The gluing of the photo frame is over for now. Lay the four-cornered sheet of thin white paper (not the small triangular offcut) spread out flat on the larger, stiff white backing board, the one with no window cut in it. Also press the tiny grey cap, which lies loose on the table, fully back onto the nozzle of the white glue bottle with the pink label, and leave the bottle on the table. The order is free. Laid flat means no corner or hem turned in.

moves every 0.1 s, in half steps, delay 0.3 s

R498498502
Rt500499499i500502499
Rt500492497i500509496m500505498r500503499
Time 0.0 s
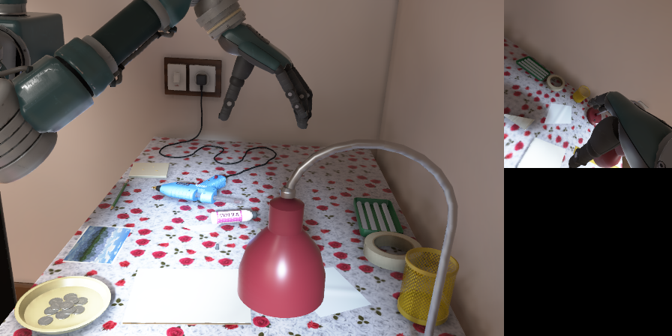C521 R511549429500600500600500493096t515488623i521606624m504606625r487607622l472604602e431546390

Rt498485492i500517490m500513493r500510495l499505497
Rt499481487i500522484m500520486r500515490l499511492
Rt500484487i500516488m500514489r500516488l498517485
Rt501491492i500510490m500510491l499513488
Ri500504495m500506495r500508493
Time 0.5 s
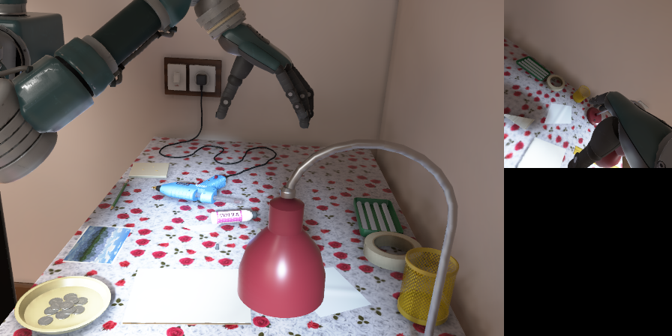C521 R511549429500600500600500493096t514477618i521616619m504616621r487613618l471607600e431546390

Rt501498498r500506495l499504495
Rt500501500i500498501m500500501r500501499l500501498
R502508504500504500500t500505505i500495505m500495505r500495504l501498502
R510522504500512500500t500505505i500496504m500494505r500495504
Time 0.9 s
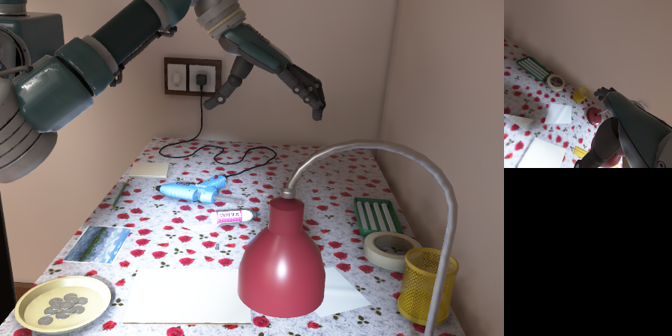C521 R512549429500600500600500493096t515464608i521630607m504630609r487628607l470622587e431546390

R520542505500522500500t500502502i500499500m500498500r500497503
R530560505498530500500t500505503i500496502m500497501
R534572505498536500500t500501501i500498502m500499501
R536574505500538498500t500502501i500499501m500499501
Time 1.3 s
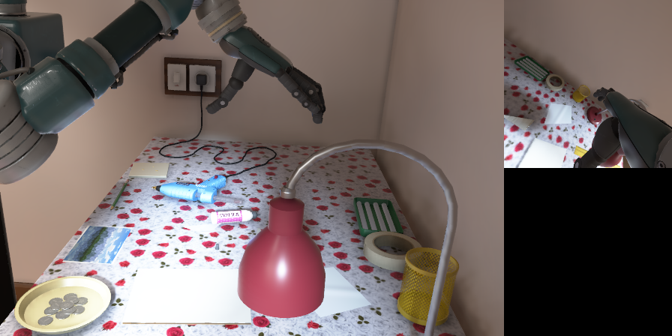C521 R513552430500600501599500487096t515468611i521626611m504625613r487625609l471619590e432548391

R536572505500538498500t500508504i500496502m500497501
R536572505498536498500t500499499i501500500m500501500
R536572505498536500500i500501500m500501500
R536574505498536500500
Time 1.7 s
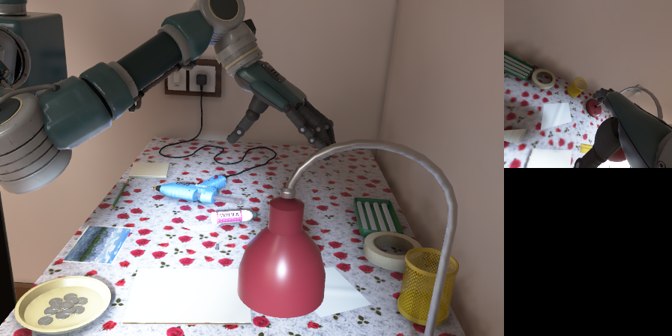C521 R521568430500600501592500460096t515473614i521623613m504623614r487625610l471619591e437553395

R536572505500538500500
R536572505500538498500
R536572505498538498500
R536574505498536498500e536514543
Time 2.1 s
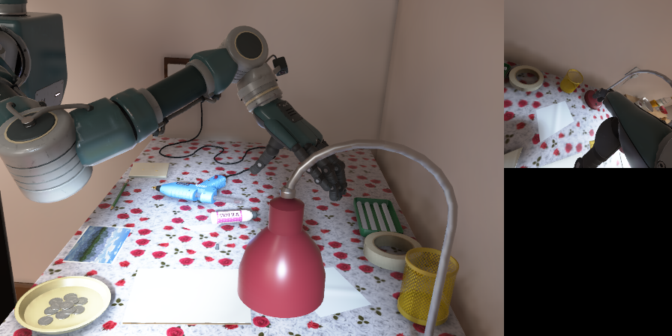C521 R529584431500600500579500438096t515470612i521624612m504624614r487625610l471619591e443558401

R536574507498536500500e536502543
R536572505500536500500e538500547
R532564505500534498500e536502549
R526552505498528498500e530500545
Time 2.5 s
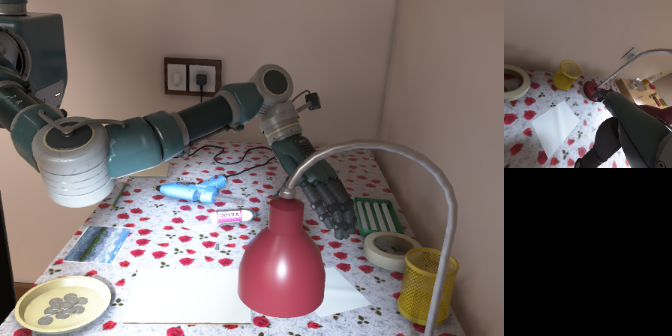C521 R537599431500600499560500420096t515470612i521624612m504624614r487625610l471619590e450561410

R518536503498520498500e523500535
R510520502500512500500e515498523
R504508502e508500512
hold
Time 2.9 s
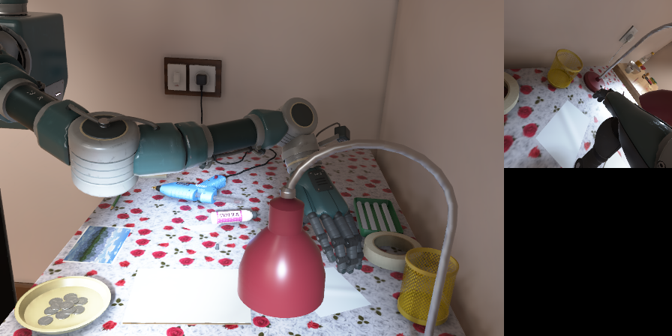C521 R542609432500600499544499410096t515470612i521624612m504624614r487625610l471619590e456561418

hold
hold
hold
hold
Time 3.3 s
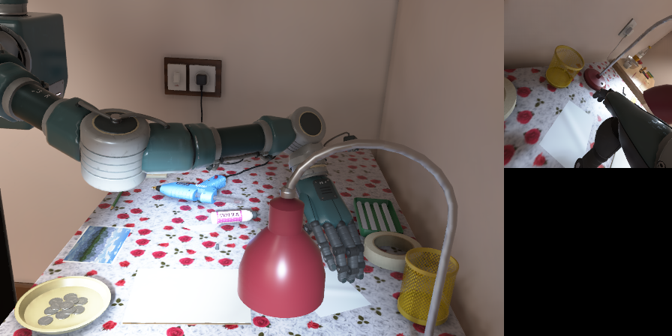C521 R543611432500600499541499409096t515470612i521624612m504624614r487625610l471619590e457561420

hold
R496496502
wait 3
R498502502
R498516502
R496532500500502500500
R496544500
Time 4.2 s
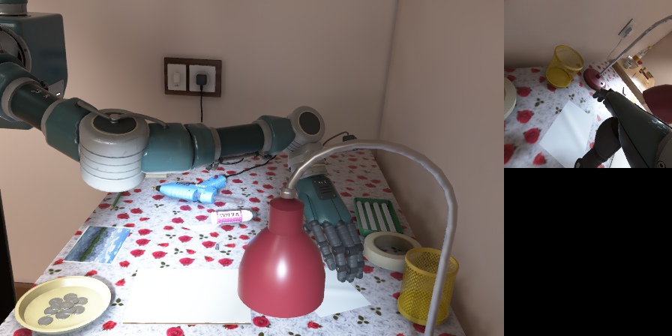C521 R543611432500600499541499409096t515470612i521624612m504624614r487625610l471620590e457561419

R496548500
R498542502
R498532502
R498522504
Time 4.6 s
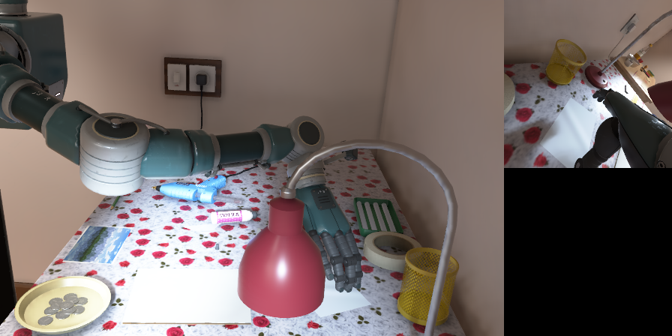C521 R543618431500600500540500408096t515470612i521624612m504624614r487625610l471620590e456565420

R498518502
R498510502
hold
R498500502
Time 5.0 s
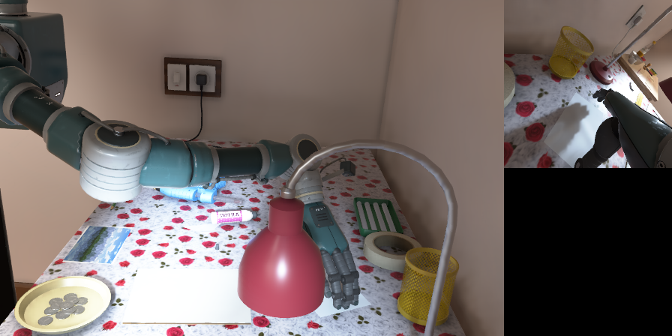C521 R543625432500600499540500408096t515470612i521624612m504624614r487625610l471620590e456567422

hold
R498500502
R498500502
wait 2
R498500502
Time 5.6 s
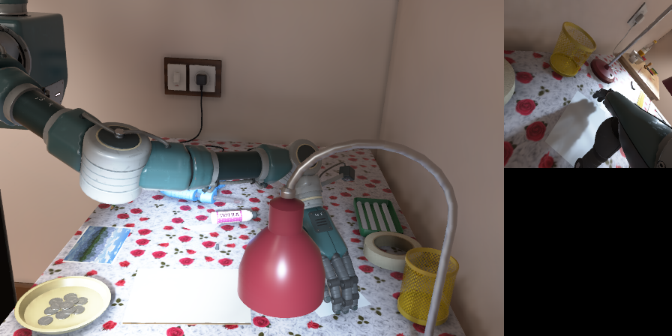C521 R543626432500600499540500408096t515470612i521624612m504624614r487625610l471620590e456567422

hold
R498502502
hold
hold
hold
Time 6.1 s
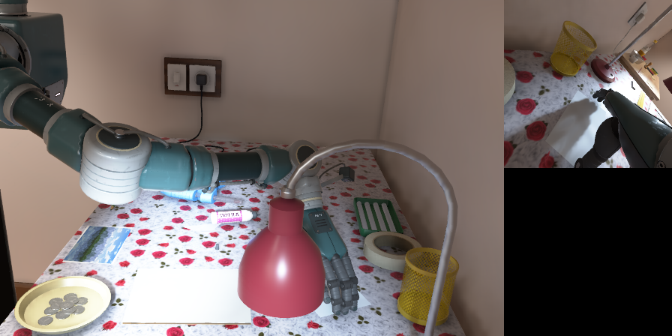C521 R543627432500600499540500408096t515470612i521624612m504624614r487625610l471620590e456567422

R498500502
hold
R498502502
hold
R498502500
hold
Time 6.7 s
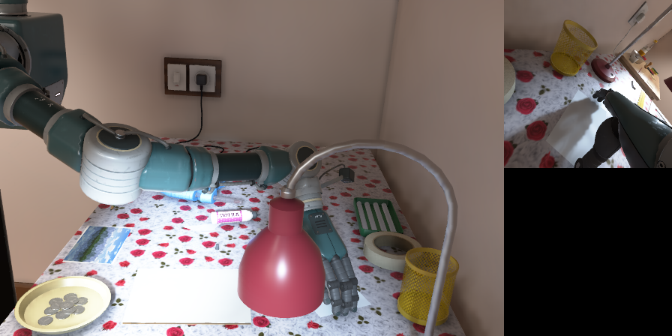C521 R543627432500600499540500408096t515470612i521624612m504624614r487625610l471620590e456568422

hold
R498498502
hold
hold
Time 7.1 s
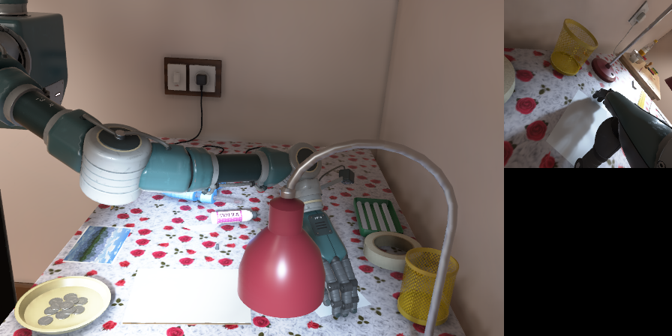C521 R543628431500600499540500408096t515470612i521624612m504624614r487625610l471620590e456568422

hold
R498500502
hold
R498502502
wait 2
Rt500499500i500499501r500499501l500499501
Rt500505504i500493505m500494505r500493505l501494506
R498496502t500510506i500488508m500488508r500488508l501489509
R498496502500500500500t500511507i500487509m500487509r500487508l500488509
R498498502t500509505i500487507m500485508r500488507l500490507
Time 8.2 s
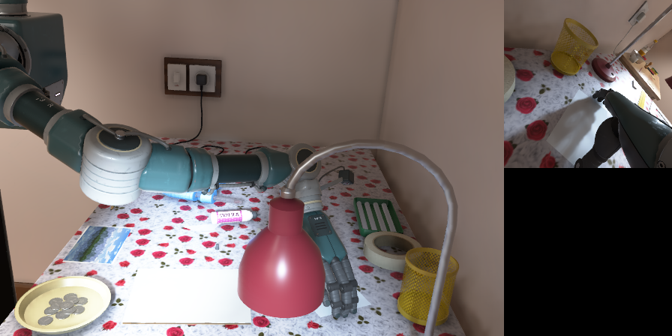C521 R543628431500600499540499408096t515470613i521622614m504624614r487623612l472617592e456568422

Ri500485505m500484506r500489504l500490506
R496502504t500505503i500484504m500484505r500489502
R496500504t500507504i500490502m500485503r500489500l500495503
Rt500510504i500493501m500486502r500488500
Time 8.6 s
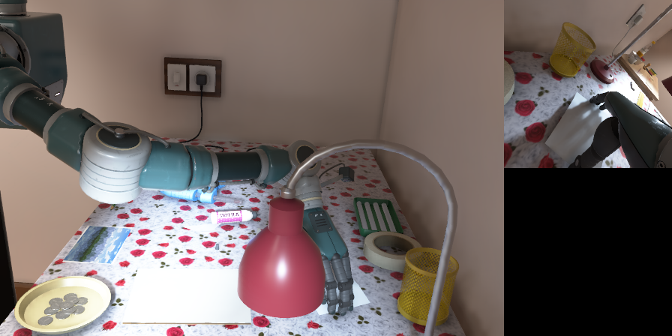C521 R543626431501600498540498408096t515480619i521607623m504615622r488606621l472603603e456567422

R496502504t500513504i500490501m500489502r500488500l500498501
R496500504t500513502i500486500m500491501r500487500l501494503
Rt500511501i500487500m500487501r500488500l501491503
R498502502t500513500i500488500m500487500r500488500l500490503
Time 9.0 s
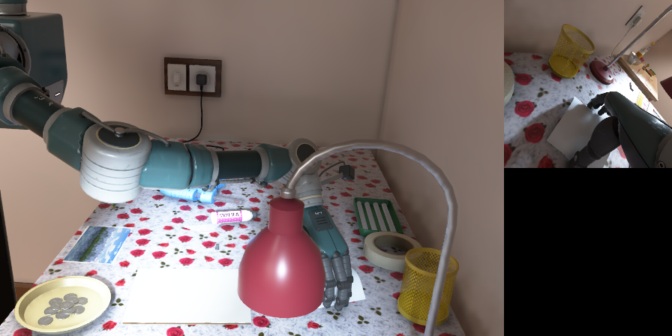C521 R543625431501600498540498408096t515488623i521596625m504603624r488591621l472597606e456567422

R498502502t500514500i500487500m500487500r500495500l500489501
R498500502t501514500m500488500r500495500l499493499
Rt501514500i500495500m500488500l500495498
Rt500513500i500496500m500489500l500500499
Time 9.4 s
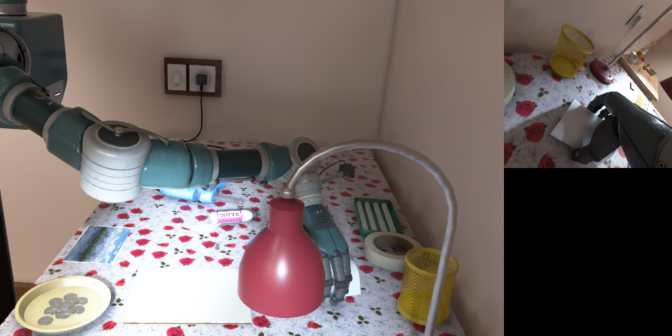C521 R543625431500600499540499408063t514505624i521579625m504586625r488577622l473581611e456567422

Rt500502500i500499500m500501500l500497500
Rt500501500i500496500m500503500r500497500l500494500
Ri500496500m500502500r500496500l500494500
Rt500501500l500496500
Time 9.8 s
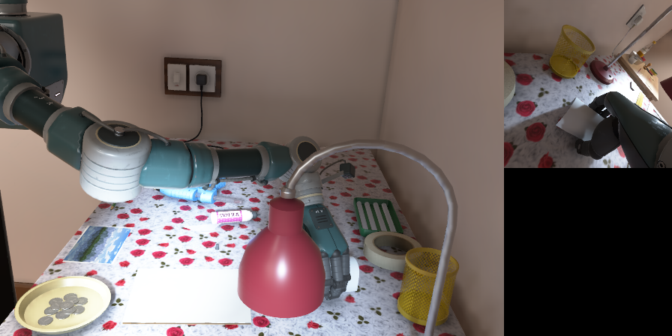C521 R543625432500600499540499408046t515515624i521575625m504577625r488574622l473578609e456567422

hold
hold
R496498502r500499500
R490480502m500499500
R482460499500498500500t500501500
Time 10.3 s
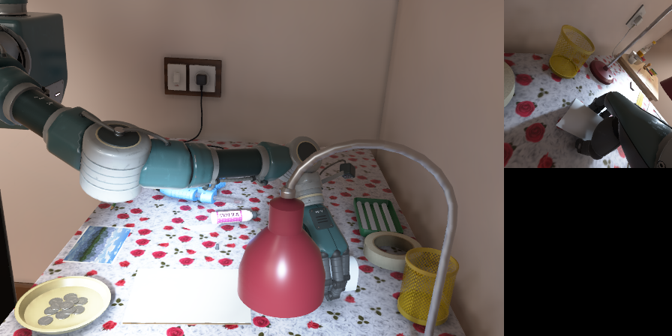C521 R543625431500600499540499408046t515514624i521572625m504579625r488570622l473572609e456567422

R462448501500486498500t500501500i500499500l500499500
R440454502500474500500
R426470501500466500500m500499500r500499500
R426482503500462500500t500501500i500499500l500499500
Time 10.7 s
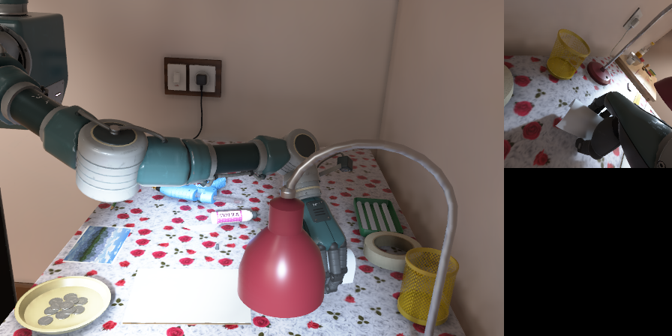C521 R538618431501600499546499411044t515515624i521570625m504578625r488569621l473571609e454564416

R426490503500460502500
R426490503500460502500
R426492503500462502500m500499500r500499500l500499500
R428492503502462500500
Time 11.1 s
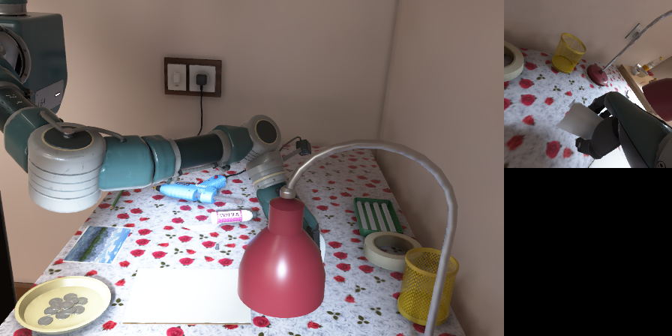C521 R525614431501600499564498424042t515516624i521570625m504577625r488568621l473570609e441562401

R432496497502460500500t500501500i500499500
R436500490500460500500
R439504484500462502500
R441506482500462502500l500499500
